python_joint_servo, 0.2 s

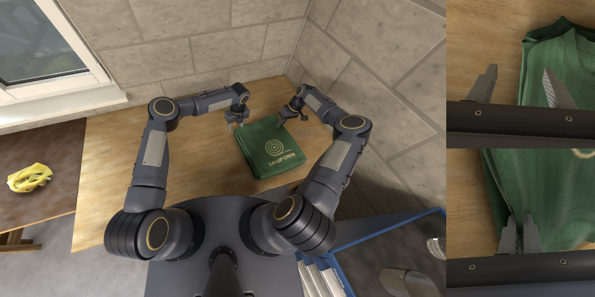R joints 39 75 46 48 -51 77 -22, 589 -348 833, -11 29 -95, -32 89 31, 6. L joints -7 86 52 57 -75 79 79, 555 -91 883, 1 0 -100, 33 -94 0, 58. Torso joints 581. Base. Head -2 61. Camera 40 -5 1577, 48 -2 -88, -4 -100 0
right.servo_j([0.675, 1.301, 0.808, 0.834, -0.888, 1.350, -0.387])
right.gripper.move(0.006)
left.servo_j([-0.117, 1.499, 0.911, 0.997, -1.316, 1.371, 1.382])
left.gripper.move(0.058)
torso.move(0.581)
base.move(0.000, 0.000, 0.000)
head.move(-0.042, 1.064)

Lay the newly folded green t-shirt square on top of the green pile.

right.servo_j([0.673, 1.309, 0.806, 0.818, -0.887, 1.354, -0.396])
head.move(-0.044, 1.063)
